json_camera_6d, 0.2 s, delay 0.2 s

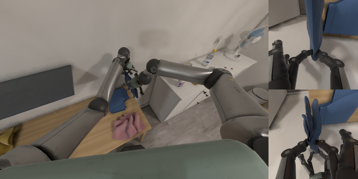R -1 -45 713, -26 8 96, -90 34 -27, 4, tips 0 -18 144, 23 78 145, 0 4 143, -23 87 141. L -65 -144 784, 0 35 94, -90 40 -15, 1, tips 0 14 143, 23 -88 141, 0 -5 145, -23 -78 145. Base. Head -6 52. Camera 769, 0 -61 -79
{"right": {"position": [-0.001, -0.045, 0.713], "rotation": [0.353, 0.936, 0.020, -0.900, 0.345, -0.266], "gripper": 0.004, "thumb": [0.000, -0.018, 0.144], "index": [0.023, 0.078, 0.145], "middle": [0.000, 0.004, 0.143], "ring": [-0.023, 0.087, 0.141]}, "left": {"position": [-0.065, -0.144, 0.784], "rotation": [0.428, 0.847, -0.316, -0.904, 0.399, -0.155], "gripper": 0.001, "thumb": [0.000, 0.014, 0.143], "index": [0.023, -0.088, 0.141], "middle": [0.000, -0.005, 0.145], "ring": [-0.023, -0.078, 0.145]}, "base": [0.000, 0.000, 0.000], "head": [-0.105, 0.908]}

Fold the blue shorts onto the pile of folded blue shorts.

{"right": {"position": [0.001, -0.045, 0.713], "rotation": [0.352, 0.936, 0.020, -0.901, 0.344, -0.264], "gripper": 0.000, "thumb": [0.000, 0.006, 0.132], "index": [0.023, 0.077, 0.145], "middle": [0.000, -0.025, 0.123], "ring": [-0.023, 0.087, 0.141]}, "left": {"position": [-0.065, -0.145, 0.785], "rotation": [0.429, 0.847, -0.314, -0.904, 0.401, -0.152], "gripper": 0.001, "thumb": [0.000, -0.007, 0.132], "index": [0.023, -0.088, 0.141], "middle": [0.000, 0.027, 0.123], "ring": [-0.023, -0.079, 0.145]}, "base": [0.000, 0.000, 0.000], "head": [-0.103, 0.906]}
